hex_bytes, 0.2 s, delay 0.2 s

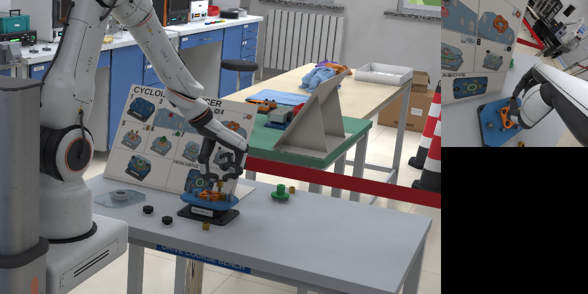R 49 631 1878, 0 100 -1, 93 1 37, 2, tips 24 48 154, 26 80 157, 9 62 94, -14 59 84, -31 57 76. Base. Camera 1565, 2 27 96, 100 -7 0

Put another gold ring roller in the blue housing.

8007FD852800800800FF0800800800800800800800800800800800800800800800800800800
